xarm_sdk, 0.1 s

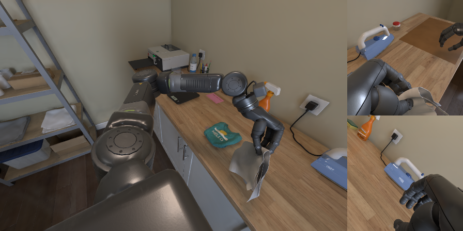R 392 -187 1062, 38 17 -91, 82 38 42, 28, tips 15 25 124, 21 68 125, 4 68 125, -13 69 122, -28 71 109. L 366 134 1153, -34 -47 -81, -83 55 3, 0, tips 13 -36 124, 23 -51 125, 4 -51 126, -12 -47 122, -28 -49 109. Base. Head 62 42. Camera 31 70 1490, 35 66 -67, 88 -47 0
right.set_servo_cartesian([391.5, -186.6, 1062.1, 155.2, 0.2, 114.6])
right.set_gripper_position(248)
right.move_thumb(15.0, 25.2, 124.1)
right.move_index(20.9, 68.3, 125.3)
right.move_middle(4.1, 68.2, 125.5)
right.move_ring(-12.8, 68.8, 121.6)
right.move_little(-27.7, 70.7, 109.2)
left.set_servo_cartesian([366.3, 133.9, 1152.7, 177.9, -35.5, -122.5])
left.set_gripper_position(0)
left.move_thumb(13.3, -36.4, 123.9)
left.move_index(22.9, -51.0, 125.2)
left.move_middle(4.2, -51.2, 126.0)
left.move_ring(-12.3, -47.5, 121.7)
left.move_little(-27.6, -49.0, 109.4)
base.move(0.0, 0.0, 0.0)
head.move(61.9, 41.9)

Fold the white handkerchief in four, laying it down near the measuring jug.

right.set_servo_cartesian([391.2, -184.8, 1062.6, 155.2, 0.4, 114.6])
right.set_gripper_position(250)
right.move_thumb(14.9, 25.4, 124.1)
right.move_index(21.0, 68.2, 125.3)
right.move_middle(4.1, 68.1, 125.5)
right.move_ring(-12.9, 68.9, 121.7)
right.move_little(-27.9, 71.4, 109.5)
left.set_servo_cartesian([365.9, 135.9, 1152.7, 178.1, -35.6, -122.6])
left.move_thumb(17.3, -57.1, 115.6)
left.move_index(20.4, -39.7, 120.3)
left.move_middle(4.7, -43.1, 121.9)
left.move_ring(-11.7, -44.8, 120.4)
left.move_little(-27.5, -49.8, 109.3)
base.move(-2.7, 15.0, 0.2)
head.move(61.8, 41.9)
